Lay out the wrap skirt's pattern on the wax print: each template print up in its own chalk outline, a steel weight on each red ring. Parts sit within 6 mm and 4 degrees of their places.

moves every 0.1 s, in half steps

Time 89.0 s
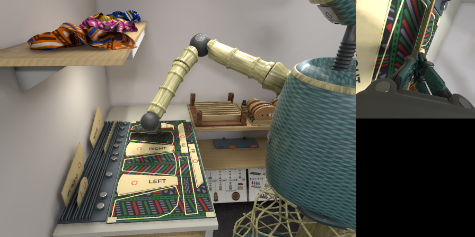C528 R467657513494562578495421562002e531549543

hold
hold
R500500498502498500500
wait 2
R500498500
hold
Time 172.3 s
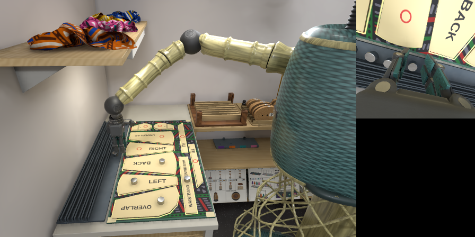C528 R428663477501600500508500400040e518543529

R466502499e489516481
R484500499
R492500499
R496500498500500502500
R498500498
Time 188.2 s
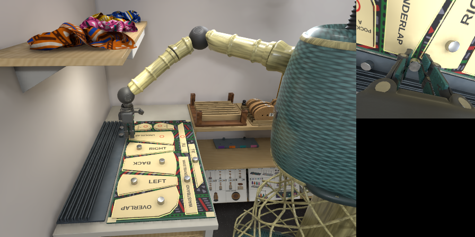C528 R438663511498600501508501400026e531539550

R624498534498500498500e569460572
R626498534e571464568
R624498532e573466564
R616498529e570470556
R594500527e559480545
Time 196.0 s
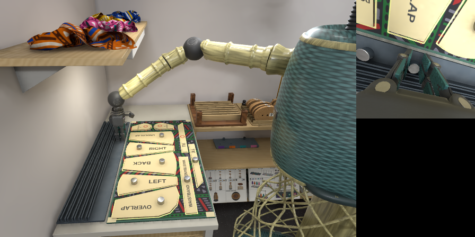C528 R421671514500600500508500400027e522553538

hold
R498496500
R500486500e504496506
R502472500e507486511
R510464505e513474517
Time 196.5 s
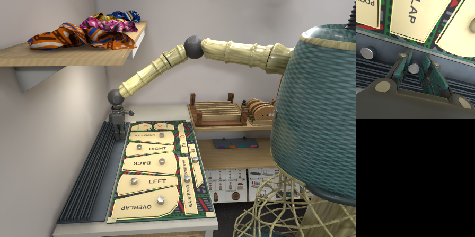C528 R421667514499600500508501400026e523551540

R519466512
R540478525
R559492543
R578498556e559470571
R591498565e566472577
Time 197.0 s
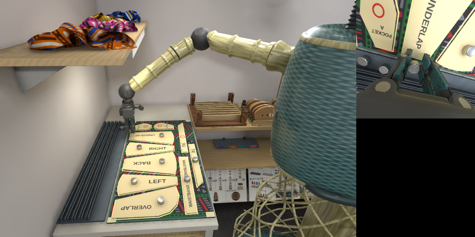C528 R434663523499600501508501400026e532542552

R597500568e570474576
R597498566e575474572
R595498566e577478568
R597498566e579480564
R595498568e580484560
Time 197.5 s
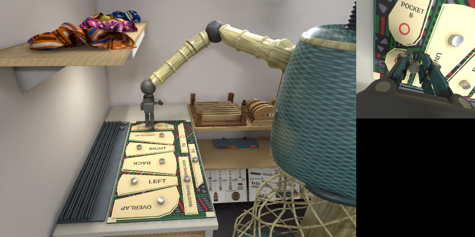C528 R462663542499600500508500400026e553535571

R589498563e578486554
R572498550e567492543
R553502536
R531510520500500498500
R513522507
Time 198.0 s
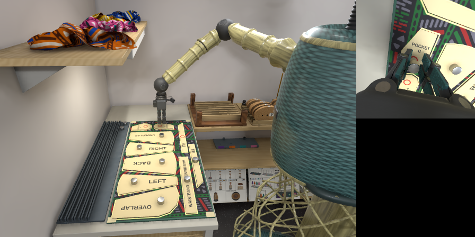C528 R477665553499600500508500400026e568534582

R504526502
R500522500
R500514498
R500506498
R498500496
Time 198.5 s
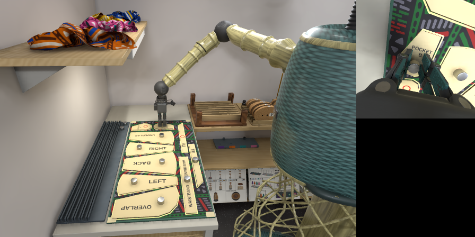C528 R477669553499600500508500400026e567536581

hold
R498500498
hold
hold
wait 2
R500502500500500500512
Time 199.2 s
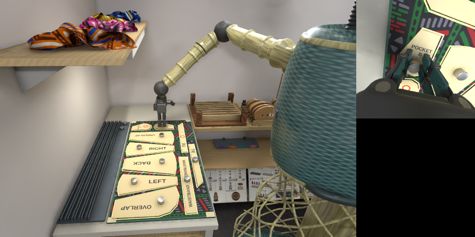C528 R477670553499600500508500400026e566536581

hold
hold
hold
R500496498
R500486498
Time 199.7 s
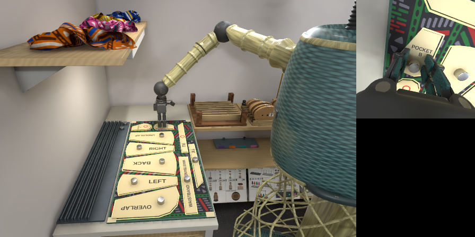C528 R477670553499600500508500400039e566536581

R498474498
R490468497e508490503
R480468494
R457480491
R431494485
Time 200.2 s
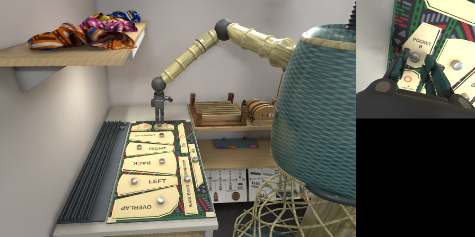C528 R472663552499600500508500400039e565534579

R411500481e433522459
R397500480e427530452
R391498478e422532444
R388498475e423534438
R387500477e421540432
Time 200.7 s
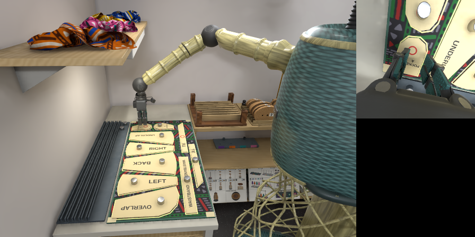C528 R445663547500600499508499400039e545542565

R390500475e423546428
R400498476e435544431
R415498481e447542438
R443500488e465528455
R468502494
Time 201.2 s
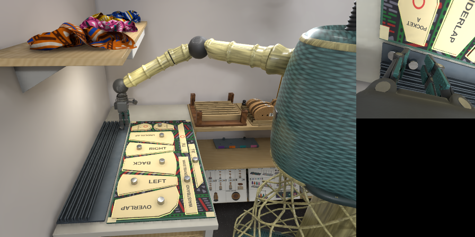C528 R421663542501600499508499400039e529553548

R486502499
R494502500
R496500502
hold
hold
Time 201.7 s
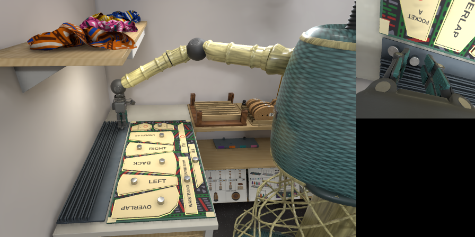C528 R418664541500600500508500400039e527555546

hold
R500510502
R500522502
R500528500
R498524500
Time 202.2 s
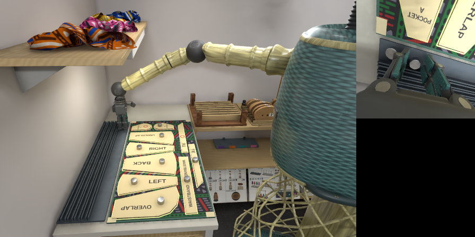C528 R418668542500600500508500400039e526557545

R498518498502500502500
R500512498
hold
R500502498
R498500496500500500479
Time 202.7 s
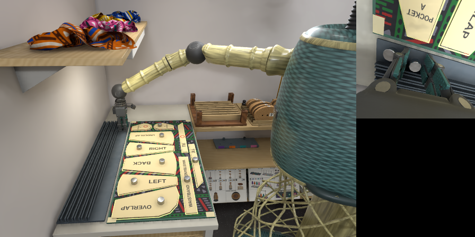C528 R418671542499600501508501400039e526559544

hold
R500498498
hold
R500496500
R500486500
R502472500
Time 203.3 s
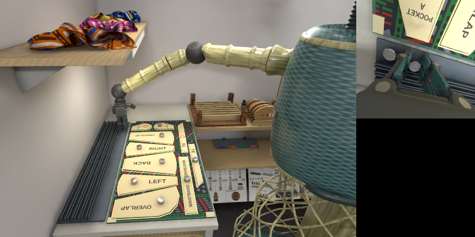C528 R418670542499600501508501400026e526558544

R510464501
R520464504e520472528
R539478511
R561492517
R579496522
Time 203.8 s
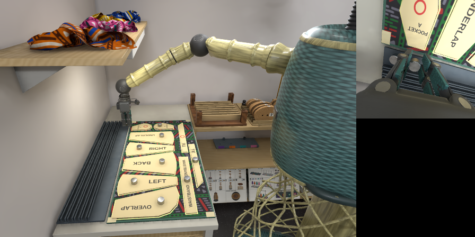C528 R426664544499600501508501400026e533549553

R590498525e559464565
R594498525498500498500e567468565
R590498523e562472557
R573498520e549476542
R555502514e538488531
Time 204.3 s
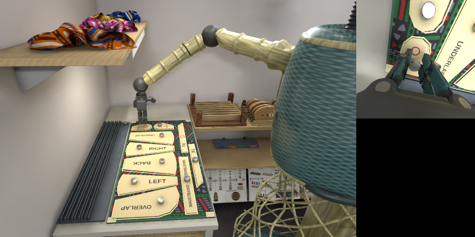C528 R448663550499600500508500400026e549540569

R531510508
R516522505
R504526500
R500522498
R500512498
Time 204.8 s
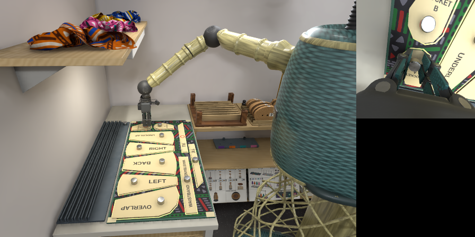C528 R454669551500600500508500400026e550542570

R500506498
hold
R498500498
hold
hold
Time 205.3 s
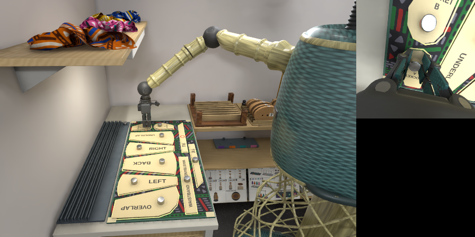C528 R453670551499600500508500400026e550542570

hold
R500500498
R500502496500500500512
R500502498
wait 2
R500498498
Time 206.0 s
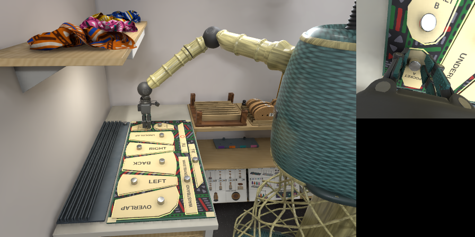C528 R453670551499600500508500400039e550543570

R500486498
R500474498
R492466501
R480468502e498496498
R454480504e479514484
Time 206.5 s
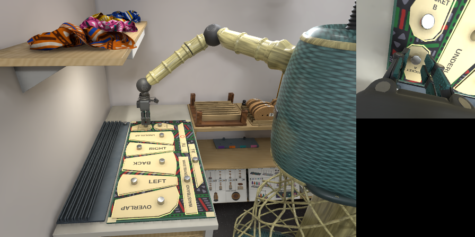C528 R451664551499600500508500400039e550540570

R429494511
R407500515
R396500516
R397498514e435556433
R411500511e445560438
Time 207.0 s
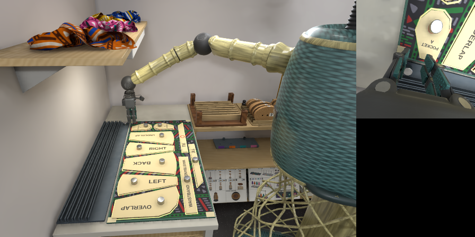C528 R427663555500600499508499400039e535551556

R439502507
R466504501
R482500501
R492500499
R496500500
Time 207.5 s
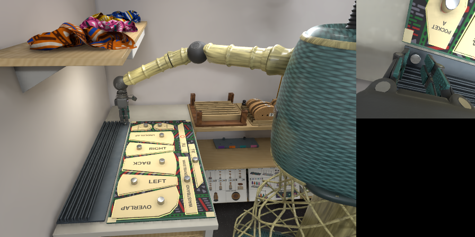C528 R418664556500600500508500400039e528559547

R498500500
hold
hold
hold
hold
R502518502
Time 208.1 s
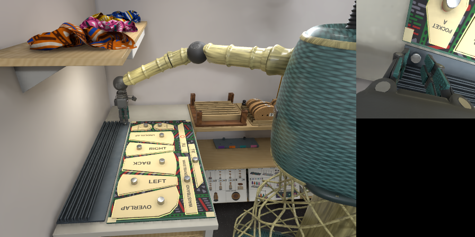C528 R417664556500600500508500400039e528559547

R502534502
R502534498
R500520498500502500479
R502508500
R500502498
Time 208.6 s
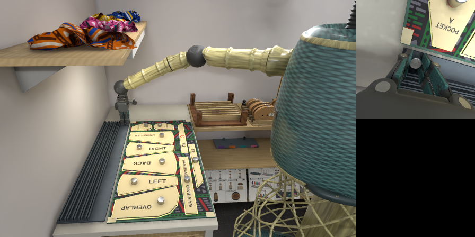C528 R418670557500600500507500400025e527563546

hold
R498498498
R500486498502500500492
R502472498
R512462495
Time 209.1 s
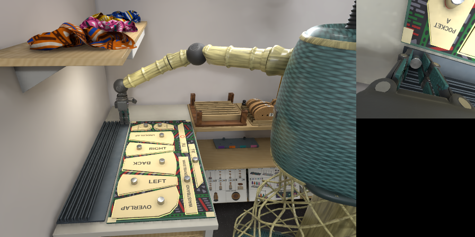C528 R418667556500600501507501400025e527561546

R527466490
R554478480498498500500e542448551
R583492470e559446567
R609498460e569440572
R626496452e571432566
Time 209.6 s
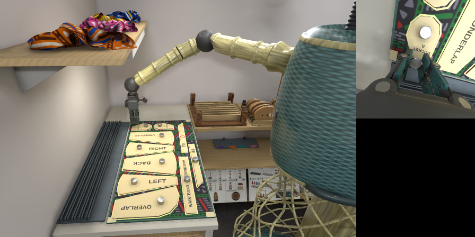C528 R438664549498600501508501400025e539546561

R634498448e574436560
R634498448e568448551
R634500452e567454545
R634500452e563458539
R634498450e559464535
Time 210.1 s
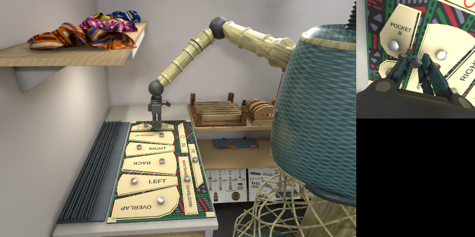C528 R471663537498600500508500400025e558531574

R634498448e558468531
R628498450e552474526
R620500453e548480524
R599500462e539486519
R574502472e527496514
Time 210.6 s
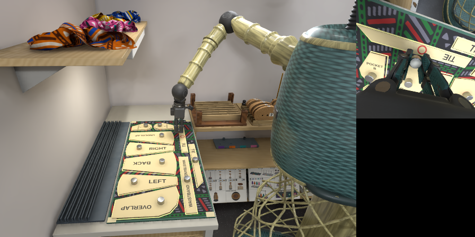C528 R506663524498600500508500400025e572524581

R541512483
R519524491
R506526496
R502522500
R500514500
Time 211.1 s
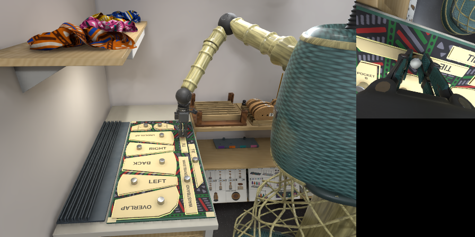C528 R510669522500600500508500400025e571526582

R498506498
R498502498
hold
R500500498
hold
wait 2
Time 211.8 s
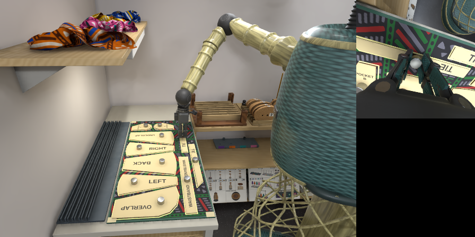C528 R509670522499600500508500400025e570527581

R502500498
R502502498498500500514
R500502498
hold
hold
